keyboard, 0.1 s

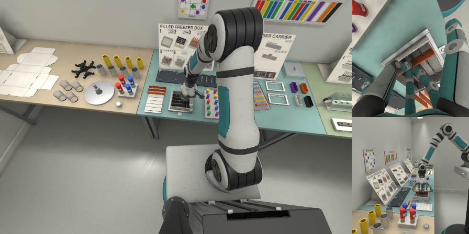R 76 796 540, -3 100 1, -99 -3 13, 2, tips 0 -8 146, 101 -33 138, 6 7 148, -7 7 147, -101 -33 138. Base. Camera 855, 0 89 45, 100 0 0

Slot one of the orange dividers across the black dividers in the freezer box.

> f1 x2
